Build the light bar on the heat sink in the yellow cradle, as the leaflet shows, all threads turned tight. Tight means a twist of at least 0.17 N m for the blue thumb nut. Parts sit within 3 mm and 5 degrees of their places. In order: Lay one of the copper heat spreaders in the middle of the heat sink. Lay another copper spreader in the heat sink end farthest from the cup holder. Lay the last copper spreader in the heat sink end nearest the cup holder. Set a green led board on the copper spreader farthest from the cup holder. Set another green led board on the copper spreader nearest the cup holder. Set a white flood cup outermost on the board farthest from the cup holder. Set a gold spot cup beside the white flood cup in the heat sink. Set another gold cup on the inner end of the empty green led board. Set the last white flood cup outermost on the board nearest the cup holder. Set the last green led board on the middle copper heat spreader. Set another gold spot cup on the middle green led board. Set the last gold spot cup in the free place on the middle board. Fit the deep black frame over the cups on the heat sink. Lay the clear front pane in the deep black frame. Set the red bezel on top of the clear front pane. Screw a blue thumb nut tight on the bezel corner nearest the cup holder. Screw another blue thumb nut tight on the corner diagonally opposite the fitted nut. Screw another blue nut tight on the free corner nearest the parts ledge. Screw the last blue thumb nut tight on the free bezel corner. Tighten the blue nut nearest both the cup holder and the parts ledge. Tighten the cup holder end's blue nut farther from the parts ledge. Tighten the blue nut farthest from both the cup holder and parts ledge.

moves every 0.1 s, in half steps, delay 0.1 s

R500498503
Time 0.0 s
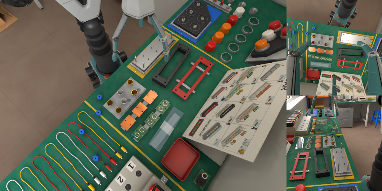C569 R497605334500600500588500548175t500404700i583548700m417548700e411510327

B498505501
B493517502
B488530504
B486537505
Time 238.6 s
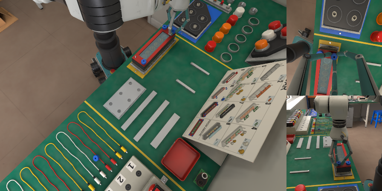C569 R537655397501600500530500405020t500483699i514507699m486509699e474567336

R499498501500648500500t500505498i492499497m505493498
R500498503500648500500e500470511
R499498504501646499500
R497498503501646499500
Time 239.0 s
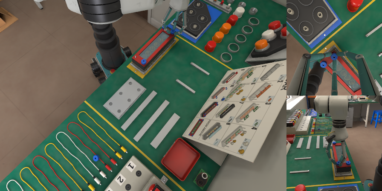C569 R537655397500600500448500415020t500483699i514508699m486509699e474562338

R497498503501646499500t500504499i492498498m506492498
R499496501501648499500i490497497m507491497
R500498503500648500500t500506498i489496497m508491497e499466516
R500498503500646500500
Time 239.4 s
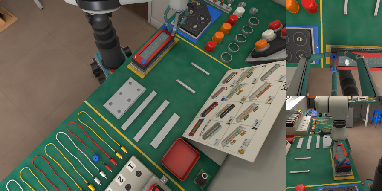C569 R537655397501600500401501483020t500483699i514508699m486509699e474556339

R500498503501646501500t500507498
R500498503501646499500
R500498503501648499500e496456524
R500496503500646500500
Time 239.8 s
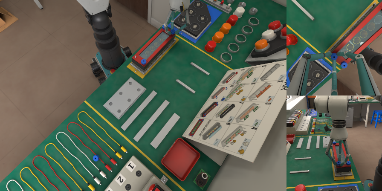C569 R537655397501600500422500563020t500483699i514508699m486509699e473550343

R500496503500646500500
R500498503500646500500
R500498503501648499500
R500498503501648499500
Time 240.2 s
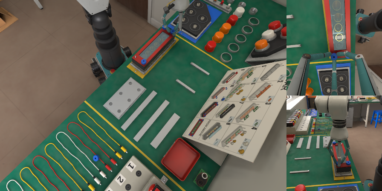C569 R537655397501600500507500600020t500483699i513507699m486508699e473542349

R501498501500640500500t500505498i492498497m506493497
R501498501500602500500t500502499i498500499m502498499
R501498501500556500500t500499500i501500500m500501500
Rt500499500i501501500m499501500
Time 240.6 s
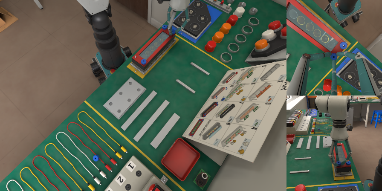C569 R537655398501600500558500582021t500482699i514508699m486509699e473536355

R500498500500506500500t500498500i502501500m498501500
Rt500498500i502502500m497501500
R499498501t500497500i502502500m497501500
Rt500499500i503502500m497501500
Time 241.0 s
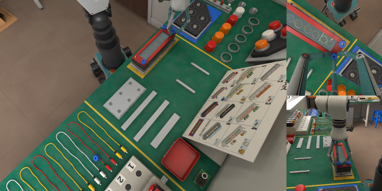C569 R537655397501600500560500580027t500479699i517509699m483510699e473536355

Rm498501500
R499498501500474500500t500500501i502501500
R499498501500428500500
R499498501500386500500
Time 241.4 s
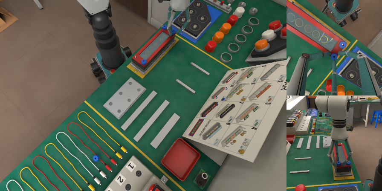C569 R537655397500600500548500588031t500478700i519511699m481511699e473537353

R499500501500362500500
R499500501499354501500
R499498501499352501500t500499500
R499498501500352500500
